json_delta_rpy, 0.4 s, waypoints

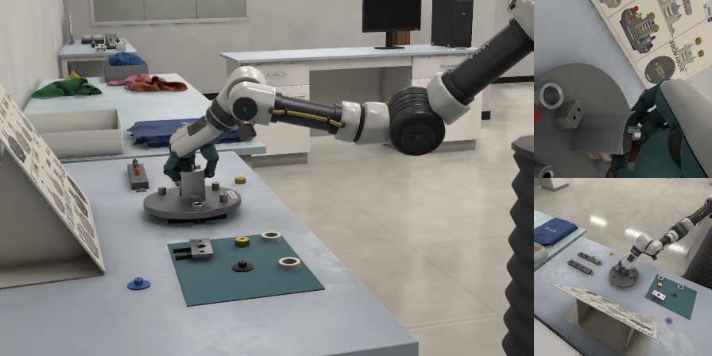R 581 -555 64, 0 -42 -91, 100 0 0, 7, tips 17 31 106, 18 61 108, 7 44 64, -10 43 58, -21 41 52. Base. Camera 746 770 407, -23 -94 -25, -97 24 -2

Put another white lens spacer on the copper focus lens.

{"arm": {"position": {"x": 0.0, "y": -0.1, "z": 0.1}, "grip": 0.23, "thumb": {"thumb_x": -0.7, "thumb_y": -9.2, "thumb_z": -0.2}, "index": {"index_x": -1.8, "index_y": 11.9, "index_z": -0.1}, "middle": {"middle_x": 0.0, "middle_y": -0.8, "middle_z": 9.2}, "ring": {"ring_x": 0.1, "ring_y": -0.9, "ring_z": 5.6}, "little": {"little_x": 0.0, "little_y": -1.7, "little_z": 5.5}}}
